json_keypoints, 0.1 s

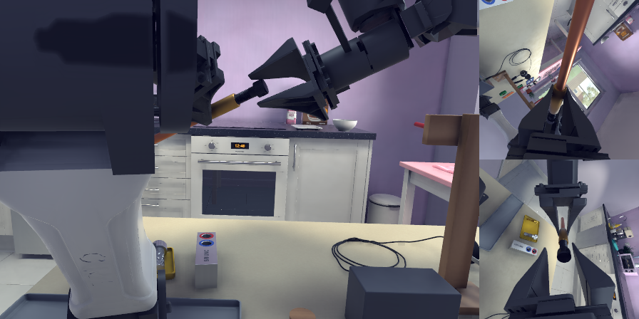R 281 171 303, 24 86 -45, 52 27 81, 46. L 320 257 260, 64 -65 -40, 64 16 75, 21. Camera -198 197 288, 98 0 -19, 1 -100 3
{"right": {"points": [252.0, 67.5, 356.6, 264.3, 161.7, 276.3, 298.4, 179.7, 329.4]}, "left": {"points": [243.5, 335.3, 308.4, 333.5, 260.1, 275.5, 307.0, 253.3, 244.5]}}

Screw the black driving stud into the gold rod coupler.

{"right": {"points": [251.4, 61.2, 351.8, 273.2, 150.5, 268.0, 289.5, 176.7, 325.9]}, "left": {"points": [243.5, 335.3, 308.3, 330.2, 259.4, 271.5, 310.2, 254.3, 248.0]}}
